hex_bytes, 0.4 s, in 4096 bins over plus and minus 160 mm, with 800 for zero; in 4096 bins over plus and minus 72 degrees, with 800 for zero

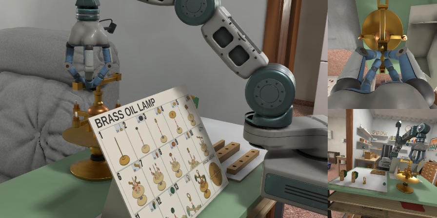R -191 228 1093, 1 100 1, 21 1 -98, 15, tips 0 -17 156, 17 0 156, 0 17 156, -17 0 156. Base. Camera 498, 1 26 96, 100 -4 0

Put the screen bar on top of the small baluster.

7FE800886800800800FFD8008008008008008008007FF80C800800800800800800
